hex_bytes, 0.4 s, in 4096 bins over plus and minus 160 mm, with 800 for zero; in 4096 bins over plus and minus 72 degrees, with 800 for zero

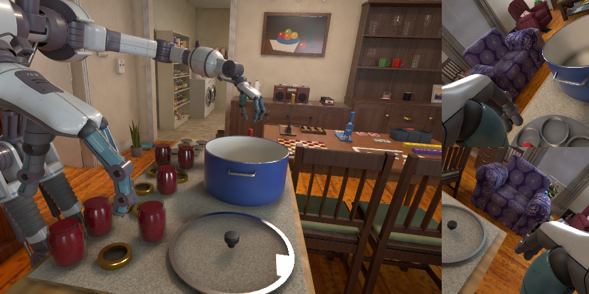R -190 178 317, 0 100 0, 99 0 -15, 119, tips 21 -14 152, 34 130 154, 9 130 155. L 149 252 1200, 6 100 -5, -77 8 63, 32, tips 21 -32 153, 34 -84 154, 9 -85 154. Base. Camera 442, 1 32 95, 100 -4 0

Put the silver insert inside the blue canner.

8008008008008008000008008008008008008008008008007EA8189767F2804800B2A800800800800800800800800800800800800
